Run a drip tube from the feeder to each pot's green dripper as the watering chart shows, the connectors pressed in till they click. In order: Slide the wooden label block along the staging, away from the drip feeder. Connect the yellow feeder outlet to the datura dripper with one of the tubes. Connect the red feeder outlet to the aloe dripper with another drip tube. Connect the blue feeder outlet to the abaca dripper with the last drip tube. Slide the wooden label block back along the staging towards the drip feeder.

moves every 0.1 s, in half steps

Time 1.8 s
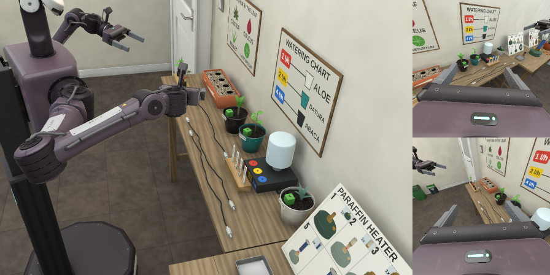C535 R488640522509532594599503489110e409635421 L431645626590525464463498407110e315679648

R498498499 L498498499
R498494499 L498494499
R496480499e502482501 L496482499e500482500
R496464499e500464500 L496464499e500466500
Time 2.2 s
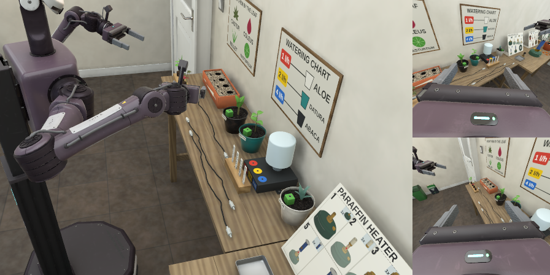C535 R488637522509532594599504489110e409634421 L431642626590526464463498407110e315677648

R496452499e502458501 L496452499e501454503
R496452499e504460499 L498452499e501452504
R498452499e504458499 L497454501e501454503
R500454500e504456501 L497456501e500458500
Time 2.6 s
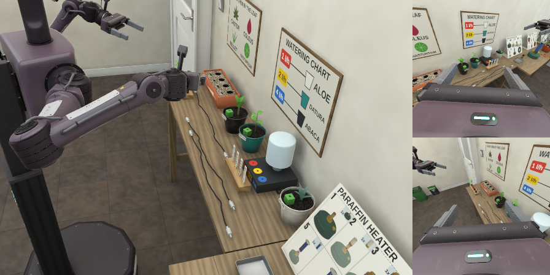C535 R488626522509532594599503489110e409625421 L431632627590526464463498407110e315667649

R497460501e502458501 L498458499e500460500
R496470501e500460500 L496468499e499468496
R496484499e498472499 L496484499e498482493
hold
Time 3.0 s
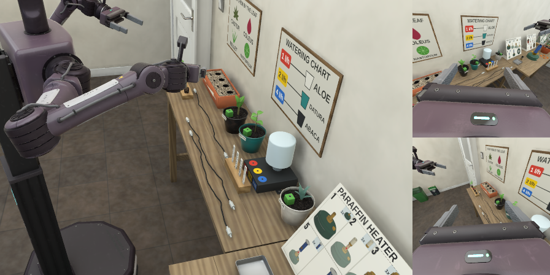C535 R488621522509532594599503489110e409616421 L431627626590526464463498407110e315660648

hold
hold
hold
hold
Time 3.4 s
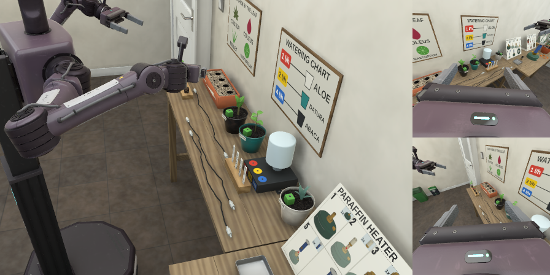C535 R488621522509532594599504489110e409616421 L431627627590526464463498407110e315660648

B505500494
B515500483
B527500470
B537500460
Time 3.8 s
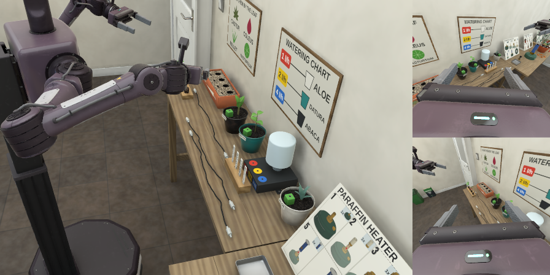C535 R492621517515532594598503483110e409616422 L443626626587525458457499410110e326660654

B544500452
B549499447
B551499445
B549499446
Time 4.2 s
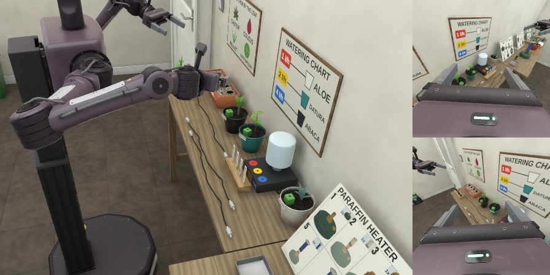C535 R509621509530532590594504467110e409616427 L477627624579526444443498418110e363660669

B544499451
B537499459
B528500468
B517500480
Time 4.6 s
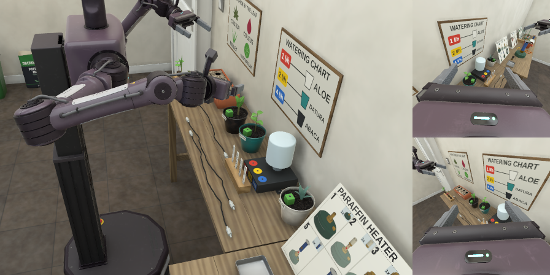C535 R518621499540532586590504456110e408616431 L500627617572526435434498425110e395660676

B507500493
hold
hold
hold
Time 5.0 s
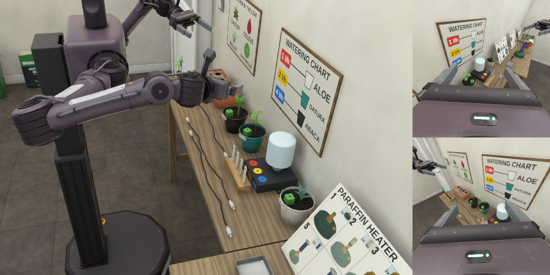C535 R516621499541532586590503456110e408616432 L499626617572525435433499426110e398660677

hold
hold
hold
hold
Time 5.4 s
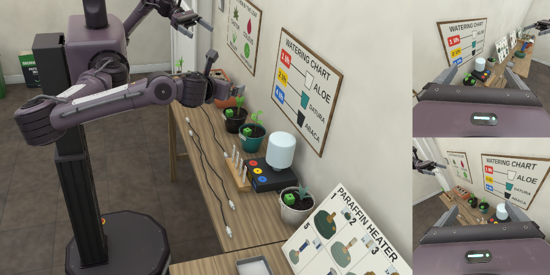C535 R518621499541532586590504456110e409616431 L500627617572526435433498425110e398660677

hold
hold
R502524518491498501462
R506550536482494502500
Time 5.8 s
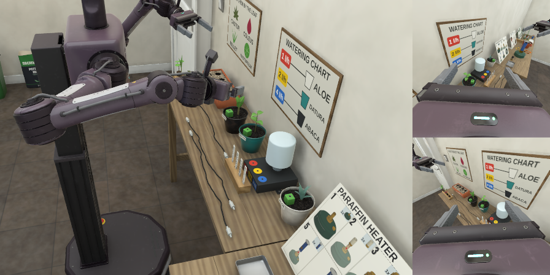C535 R518625501540536585590502457110e410615431 L500627617572525435433498426110e398660677

R507562545474492501500
R505564544468490501500
R504564544465490502500
R504562544465490502500
